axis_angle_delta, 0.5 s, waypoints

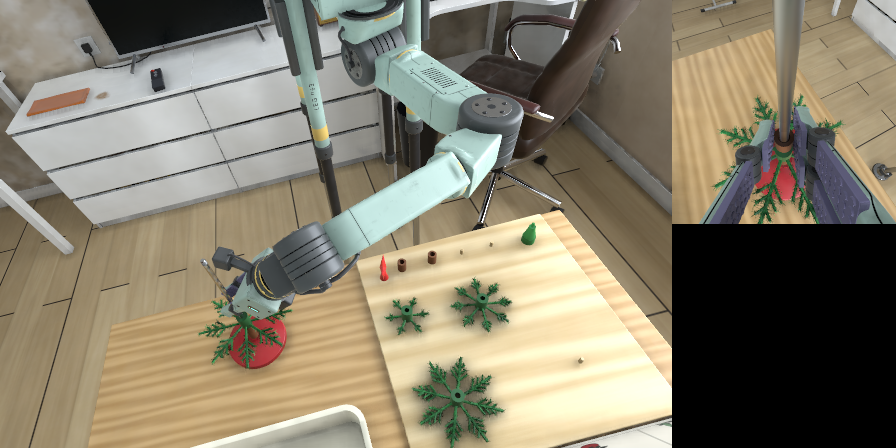R 652 -399 153, -36 -61 -70, -87 50 0, 17. Camera 1044 -230 718, -66 5 -75, 25 96 -15

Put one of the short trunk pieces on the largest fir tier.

position: 0.0 0.0 -1.9; rotation: 0.59 -0.78 0.20 0.3; gripper: 0.0
